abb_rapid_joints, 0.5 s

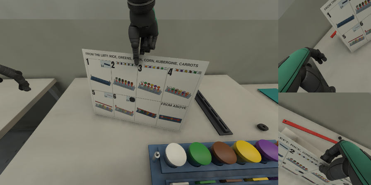R joints 150 20 -113 95 115 -83 81, 460 -10 273, -26 7 -96, 93 -26 -27, 0, tips 15 39 124, 24 50 125, 6 51 125, -10 42 56, -22 41 51. L joints 85 117 -46 136 112 -70 10, 339 339 234, 0 0 -100, -96 27 0, 70, tips 14 -4 124, 23 -89 125, 6 -89 125, -10 -40 66, -21 -39 60. Torso joints 210. Base. Head -2 34. Camera 160 -3 413, 72 -3 -69, -4 -100 1
T_ROB_R: MoveAbsJ [150.4,20.2,-112.7,95.2,115.4,-82.9,81.1], vmax, fine, tool0;
T_ROB_R: g_MoveTo 0.0;
T_ROB_R: Set_thumb [15.1,38.8,123.6];
T_ROB_R: Set_index [24.2,50.2,125.2];
T_ROB_R: Set_middle [5.9,50.6,124.9];
T_ROB_R: Set_ring [-10.0,41.9,56.2];
T_ROB_R: Set_little [-21.8,41.5,50.9];
T_ROB_L: MoveAbsJ [85.0,117.2,-45.6,135.8,112.1,-70.0,9.6], vmax, fine, tool0;
T_ROB_L: g_MoveTo 70.3;
T_ROB_L: Set_thumb [14.5,-3.7,124.0];
T_ROB_L: Set_index [23.5,-88.9,125.3];
T_ROB_L: Set_middle [6.1,-89.1,125.1];
T_ROB_L: Set_ring [-9.8,-40.5,65.9];
T_ROB_L: Set_little [-21.2,-38.8,59.7];
Set_torso [210.3];
Set_base [0.0,0.0,0.0];
Set_head [-2.3,34.5];

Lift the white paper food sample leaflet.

T_ROB_R: MoveAbsJ [152.1,25.3,-107.9,97.5,115.2,-85.1,70.7], vmax, fine, tool0;
T_ROB_R: g_MoveTo 0.4;
T_ROB_R: Set_thumb [19.1,73.1,104.6];
T_ROB_R: Set_index [18.6,32.6,115.5];
T_ROB_R: Set_middle [4.1,33.5,113.7];
T_ROB_R: Set_ring [-10.4,41.5,56.7];
T_ROB_R: Set_little [-21.1,40.7,51.4];
T_ROB_L: MoveAbsJ [85.1,117.3,-45.6,135.9,112.1,-70.0,9.6], vmax, fine, tool0;
T_ROB_L: g_MoveTo 70.4;
T_ROB_L: Set_thumb [14.5,-3.2,124.0];
T_ROB_L: Set_index [23.4,-89.0,125.3];
T_ROB_L: Set_middle [6.1,-88.7,125.2];
T_ROB_L: Set_ring [-9.9,-40.4,65.1];
T_ROB_L: Set_little [-20.9,-38.8,59.7];
Set_base [0.1,0.2,0.0];
Set_head [-2.1,34.4];
